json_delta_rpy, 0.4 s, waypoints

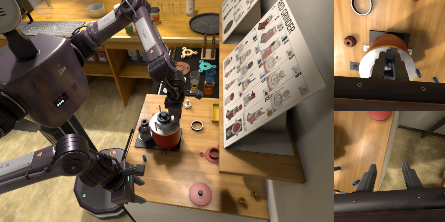R 563 -193 198, 32 20 -93, 53 -85 0, 47. L 548 145 168, 0 0 -100, 26 -96 0, 14. Base. Camera 778 -349 856, -32 57 -76, 91 41 -7

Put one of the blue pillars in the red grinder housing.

{"right": {"position": {"x": 0.2, "y": 0.0, "z": -0.2}, "rotation": {"roll": 0.0, "pitch": 0.1, "yaw": 0.0}}, "left": {"position": {"x": -0.6, "y": 0.1, "z": -0.6}, "grip": 0.26}, "base": {"forward": 0.1, "left": 0.2, "turn_left": 0.0}}
